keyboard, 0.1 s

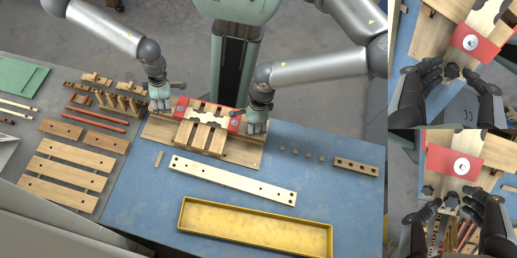R -146 972 596, 0 100 1, 3 1 -100, 40, tips 0 -30 145, 23 28 146, 0 28 146, -23 28 146. L 185 970 494, 1 100 -1, -14 1 99, 40, tips 0 30 145, 23 -27 146, 0 -28 147, -23 -27 147. Base. Camera 1064, -3 90 44, 100 3 0

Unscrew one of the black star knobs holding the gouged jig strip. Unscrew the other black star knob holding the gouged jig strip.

R> e1
